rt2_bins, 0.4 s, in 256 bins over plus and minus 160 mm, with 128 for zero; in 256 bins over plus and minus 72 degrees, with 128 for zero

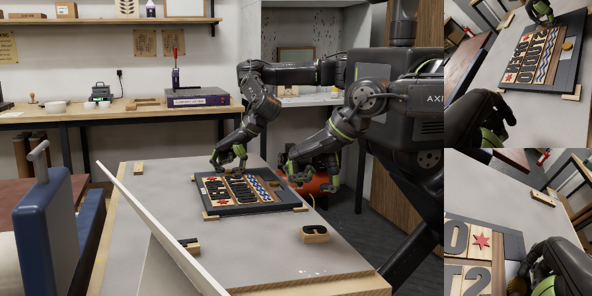R 453 -117 31, 1 1 -100, 87 -49 0, 11, tips 17 29 107, 18 64 108, 6 45 63, -10 42 56, -22 41 51. L 359 242 106, 0 0 -100, -71 71 0, 21, tips 16 -22 107, 17 -71 108, 6 -44 74, -10 -40 66, -21 -39 59. Base. Camera 656 906 386, -17 -95 -26, -98 18 -2

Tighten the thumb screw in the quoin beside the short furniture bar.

0 128 128 128 128 128 127 255 128 125 129 128 131 129 128 128 128 128 128 128 128 128 128 128 128 128 128 128 128 198 128 128 128 128 128 128 128 128 128 128 128 128 128 128 128 128 128 128
